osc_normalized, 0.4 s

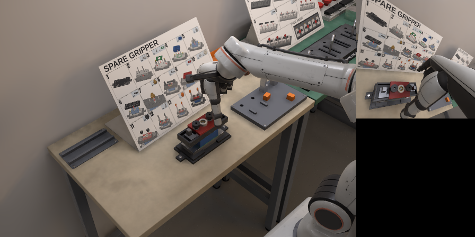R 504 29 146, 1 0 -100, 88 -48 0, 98, tips 21 -15 175, 22 148 176, 9 62 105, -14 57 94, -30 55 85. Base. Camera -169 690 942, 58 -46 -67, -65 -76 -4

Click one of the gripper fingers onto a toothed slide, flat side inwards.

[0.012, -0.080, 0.010, -0.001, 0.000, -0.065, -0.11, 0.001, 0.115, 0.005, 0.000, -0.082, 0.011, 0.000, 0.000, 0.000, 0.000, 0.000, 0.000, 0.000, 0.000, 0.000, 0.000, 0.000, 0.000]
